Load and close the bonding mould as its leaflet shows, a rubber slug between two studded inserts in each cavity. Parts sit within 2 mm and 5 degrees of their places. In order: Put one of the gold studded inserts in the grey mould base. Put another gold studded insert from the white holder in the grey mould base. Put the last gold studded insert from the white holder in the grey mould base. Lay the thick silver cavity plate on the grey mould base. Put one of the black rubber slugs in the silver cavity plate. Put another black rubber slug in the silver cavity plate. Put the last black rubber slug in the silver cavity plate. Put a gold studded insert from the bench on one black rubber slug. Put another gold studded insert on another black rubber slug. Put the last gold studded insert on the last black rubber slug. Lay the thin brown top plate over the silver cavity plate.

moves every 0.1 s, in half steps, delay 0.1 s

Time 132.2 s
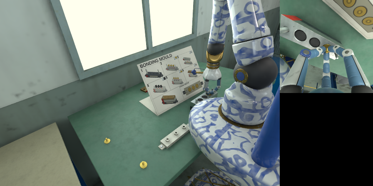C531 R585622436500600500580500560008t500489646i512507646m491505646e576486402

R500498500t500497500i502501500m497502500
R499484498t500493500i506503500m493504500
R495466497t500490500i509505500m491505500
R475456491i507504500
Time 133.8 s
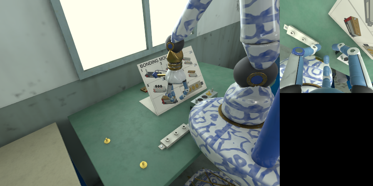C531 R529604403501600501572498570035t500475646i522513646m478512646e570478373

R429514400497492502500
R430516398497492502500
R432516398498492501500
R431518396498492501500
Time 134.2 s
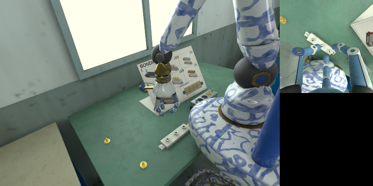C531 R513607382501600501568499574035t500475646i522513646m478512646e563479369

R431518399498494501500
R431522399498494501500
R434526400497494502500
R438532409497494502500
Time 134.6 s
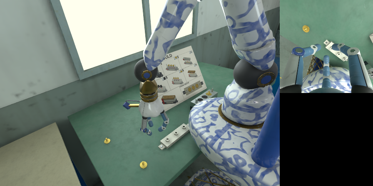C531 R499611360501600501564498577035t500475646i522513646m478512646e550484363

R446540418
R457546439498496501500
R473548463
R488540481
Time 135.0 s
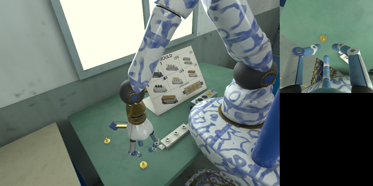C531 R489620344501600501561499579035t500475646i522513646m478512646e538491355

R495530494
R499518498
R500508500
hold
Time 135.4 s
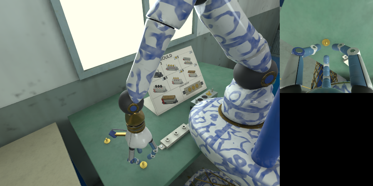C531 R488626342501600500561500579035t500475646i522513646m478512646e533495353

hold
hold
R497518500t500504500i496498500m504498500
R495534497
R495538497t500504500i496498500m504498500
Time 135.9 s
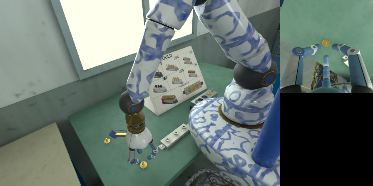C531 R488627342500600500561500579033t500476646i522513646m479512646e531496353

R499532498t500504500i496498500m504497500
R501520502t500504500i496498500m504497500
R500510500t500504500i496497500m504497500
Rt500504500i496497500m504498500
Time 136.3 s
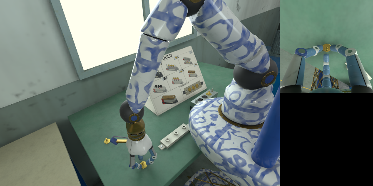C531 R487634342501600500561500579022t500481646i517510646m484509647e527501352

R500502500t500504500i496497500m504498500
Rt500504500i496498500m505498500
Rt500504500i496498500m504498500
Rt500504500i496498500
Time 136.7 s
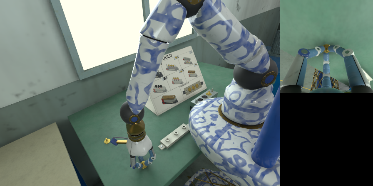C531 R487635342500600500561500579011t500486646i512507647m489506647e526501352

Rt500503499i496497498m504497498
Rt500505497i492495495m508495495
Rt500508495i488493492m512493492
Ri489495494
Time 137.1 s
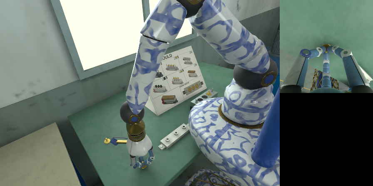C531 R487635342500600500561500579004t500490646i509505646m492504646e526501352

Rm511495494
R501496502
R505486506m510494494
R510472515
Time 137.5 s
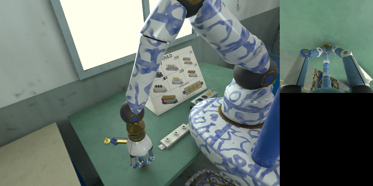C531 R487634342500600500561500579003t500491645i509505646m493505646e527501352

R521462542500506500500
R534458570500516500500
R545456589500526500500
R551456597500534500500
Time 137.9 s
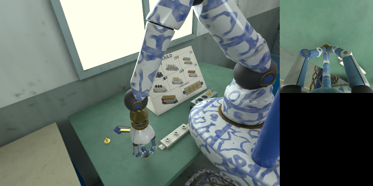C531 R491627351500600500566500575003t500491645i509505646m492504646e533494357

R550460596502534499500
R545466587500532497500
R538472574500526497500
R529478559502518499500
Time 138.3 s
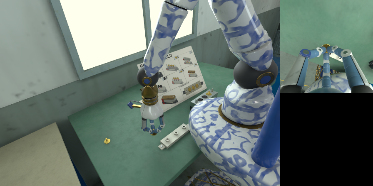C531 R501618371500600500582501558003t500491645i509505646m492504646e545487366

R519484541502510499500
R514490527502506499500
hold
R502498503
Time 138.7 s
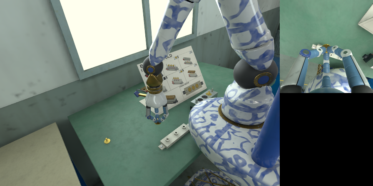C531 R506615381500600500587500549003t500491645i509505646m492504646e550484369

hold
R500500500
B501501500
B503507500
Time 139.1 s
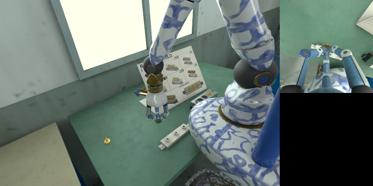C531 R507615381500600500587500549003t500491645i509505646m492504646e550484369

B506519500
B510532500
B513541500
B515547500
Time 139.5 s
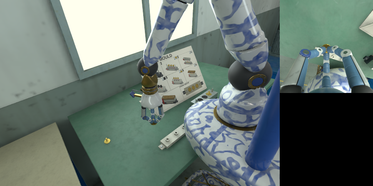C531 R499615379500600500587500549003t500491645i509505646m492504646e542484366

B515547500
B514544500
B511536501
B508525501
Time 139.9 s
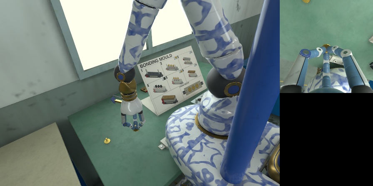C531 R479615372500600500587500549003t500491645i509505646m492504646e523484359

B504512500
hold
hold
hold
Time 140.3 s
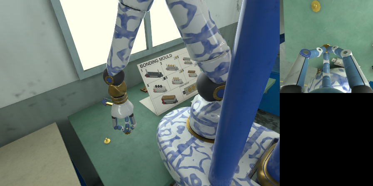C531 R473615369500600500587500549003t500491645i509505646m492504646e516484357

hold
hold
hold
hold
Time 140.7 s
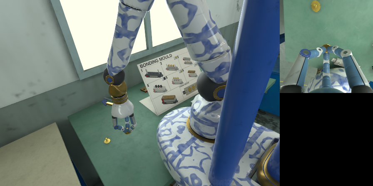C531 R473615369500600500587500549003t500491645i509505646m492504646e516484357

R513496513500502500500
R529492531500506500500
R552486553500512500500
R570480572500518500500
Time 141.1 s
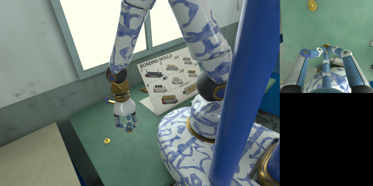C531 R476614372500600500588500548003t500491645i509505646m492504646e519483358

R580476585500524500500
R586476590500528500500
R589476590500530500500
R593478589500532497500
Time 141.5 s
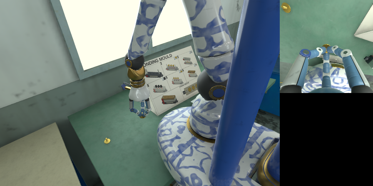C531 R492609390499600500595501533003t500491645i509505646m492504646e530480362

R597480584500534497500
R600480579500534497500
R607482571502534499500
R614486563502536499500
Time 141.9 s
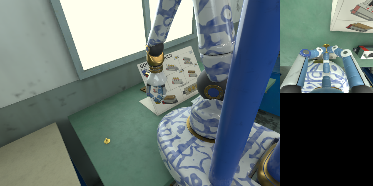C531 R513605408499600499600501509003t500491645i509505646m492504646e539478365

R618492552500534497500
R619496541500532497500
R623500530500532497500
R627508522500530497500
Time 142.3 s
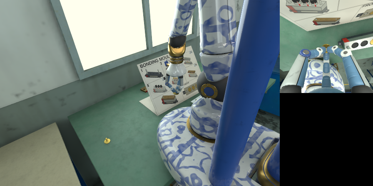C531 R538603419499600499599501484003t500491645i509505646m492504646e545478367

R616524518500524497500
R599538516500520497500
R569548510502514496500
R541554506502510496500
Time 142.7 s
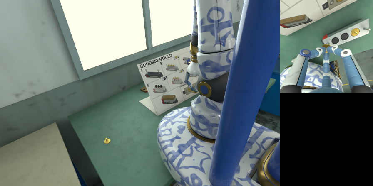C531 R562607423499600499594501465003t500491645i509505646m492504646e545480377

R518546504
R507532502
R503516500
R500506500
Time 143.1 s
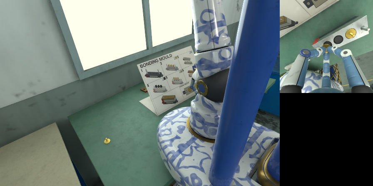C531 R568617424500600499592500461003t500491645i509505646m492504646e545485389

R500502500
hold
hold
R502500499
R506502501
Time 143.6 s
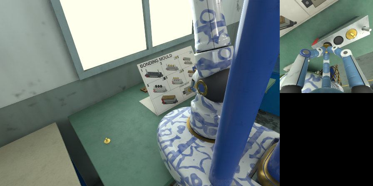C531 R568618424500600500592500461003t500491645i509505646m492504646e545485389

R506504501
R503506500
R500508500
R500510500
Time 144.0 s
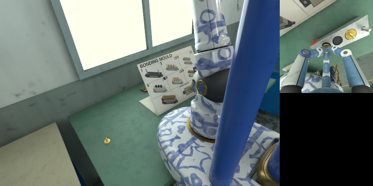C531 R569619424500600500592500461003t500491645i509505646m492504646e546486391

R500510500
R500510500
R500508500
R500508500
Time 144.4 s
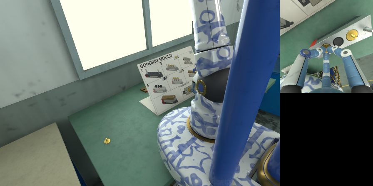C531 R569621424500600500592500461003t500491645i509505646m492504646e546487393

R500508500
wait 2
Rt500505498i492496496m507495496
R500504500t500502500i497499499m502498499
Rt500499500i501500500m499500500
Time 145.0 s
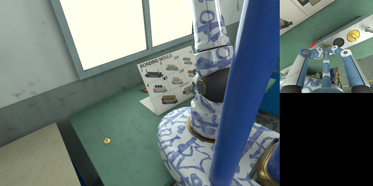C531 R569622424500600500592500461003t500490645i509504646m492504646e547487394

Ri501501500m499501500
Rt500498499i502501500m499501500
Rt500498500i502501500m498501500
Rt500496500i504502500m497502500
Rt500498500i504502500m496503500
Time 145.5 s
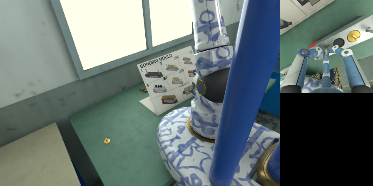C531 R569623424500600500592500461008t500488645i510506646m490505646e547488394

Ri504502500m498502500
Ri501501500m499501500
hold
hold
R500480500t500494501i505503501m494503501
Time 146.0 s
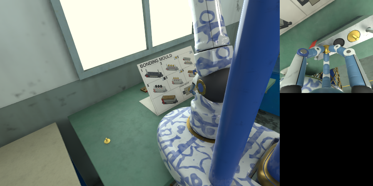C531 R569623424500600500592500461014t500486645i514508645m488507646e547488394

R494458499t500490501i508505501m491505501
R475442494500498500500t500491501
R453440492500494500500m495503500
R422448485498488501500t500498500
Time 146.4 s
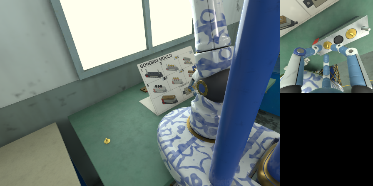C531 R567615424500600500592500462030t500477646i520511646m481511646e545484386

R394460479498484501500t500499500
R380472477499482498500
R373482475499480498500
R372492473498478501500
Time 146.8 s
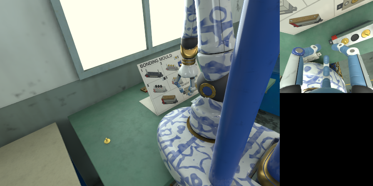C531 R546606420500600500596500472034t500475646i522512646m478512646e543479370

R374496472500476503500
R373500468500476503500
R373502462498476501500
R377506457498476501500
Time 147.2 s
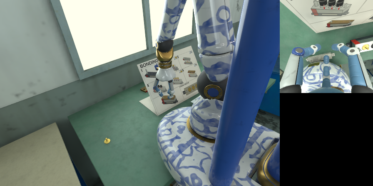C531 R518605414501600501599499489034t500475646i522513646m478513646e537479367

R376508453500474503500
R379510447500474503500
R381512443500474503500
R385516441500476503500
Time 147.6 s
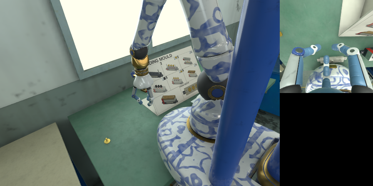C531 R492606404501600501600499508034t500475646i522513646m478513646e527481365

R385518438497476502500
R385522435497476502500
R387526434500478503500
R395532438500482503500
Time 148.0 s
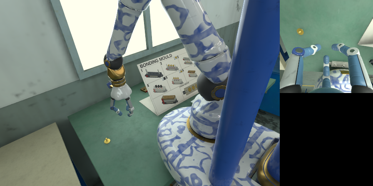C531 R467610391501600500597499525034t500475646i522513646m478513646e513486362

R405538445500486503500
R429546459500490503500
R452548472500492503500
R475542484
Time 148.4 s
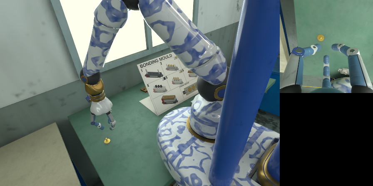C531 R448618379501600501593499536034t500475646i522513646m478513646e499495358

R491532495
R498518501
R500508500
hold
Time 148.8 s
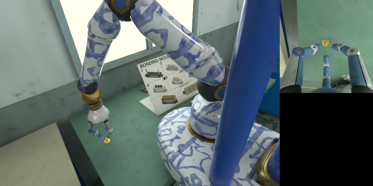C531 R444625377500600500593500537034t500475646i522513646m478513646e494500358

hold
hold
R498516497t500502500i498499500m502499500
R495534494t500504500i496498500m504498500
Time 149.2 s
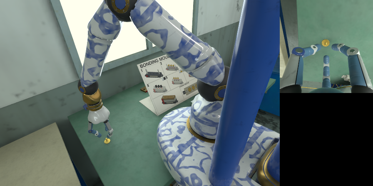C531 R444625377500600500593500537034t500475646i522513646m478513646e493500358

R495540497t500504500i496498500
R499534498t500504500i496498500m504498500
R500522500t500504500i496498500m504498500
R500512500t500504500i496498500m504498500
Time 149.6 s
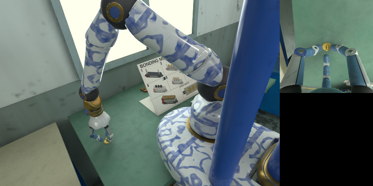C531 R444633376500600500593500537026t500479646i518510646m482511646e489504359

Rt500504500i496497500m504498500
Rt500504500i496497500m504498500
Rt500504500i496497500m504497500
Rt500504500i496498500m504497500
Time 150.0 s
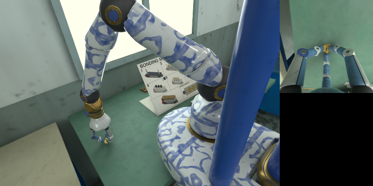C531 R444635376500600500593500537015t500485646i513508647m487508646e488505359

Rt500504500i496498500m504497500
Rt500502499i497498498m503498498
Rt500505498i493496496m507496496
Rt500507496i489494493m511494493
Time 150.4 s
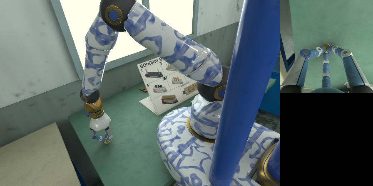C531 R444635376500600500593500537006t500489646i510505647m490505646e488505359

Rt500508496i488494494m511494494
Ri489494494
R501498502m510495494
R508486504
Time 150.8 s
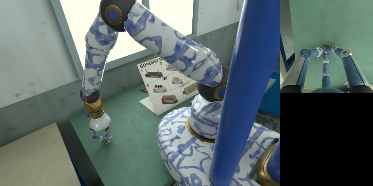C531 R444635376500600500593500537003t500490645i508504646m492504645e488505359

R516472508
R542464521
R567460534499502498500
R587456546499504498500
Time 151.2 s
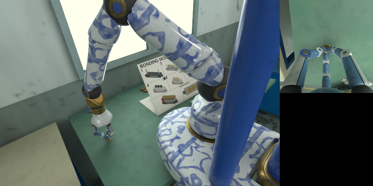C531 R448630378499600500593500537003t500490645i508504646m492504645e493501360

R599458552499506498500
R605460552500506500500
R606462554500506500500
R606462554500506497500
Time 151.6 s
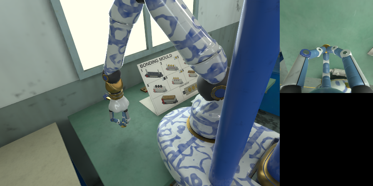C531 R468621389499600500594501534003t500490645i508504646m492504645e507490365

R606464554500506497500
R608466553500508497500
R609468551499508498500
R611472550499508498500
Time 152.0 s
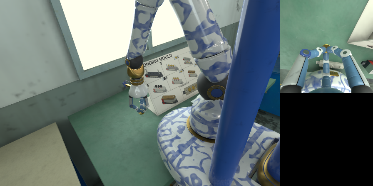C531 R491613401499600501596501529003t500490645i508504646m492504645e524482367

R612476549500508497500
R613480546500508497500
R614484545500508497500
R616490544500508497500
